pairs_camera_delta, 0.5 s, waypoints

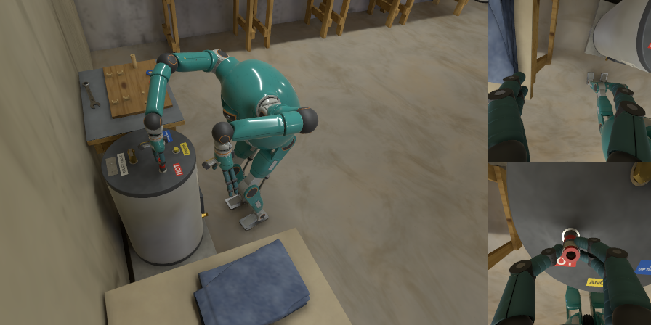R -384 -6 1553, -4 69 72, -49 -64 59, 15, tips 0 -16 144, 12 15 146, -12 17 146. L -78 63 1275, -3 69 73, -52 -63 57, 126, tips 0 75 145, 12 -74 147, -12 -74 147. Base. Camera 2001, 3 -69 -73

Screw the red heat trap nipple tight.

R: position x=+0 y=-1 z=-1 rotation rx=-0.2 ry=+4.5 rz=+4.7 grip=+10 thumb thumb_x=+0 thumb_y=-5 thumb_z=+0 index index_x=+0 index_y=+6 index_z=+1 middle middle_x=+0 middle_y=+4 middle_z=+1 | L: position x=+0 y=-1 z=+0 | base forward=+0 left=+0 turn_left=+0.0
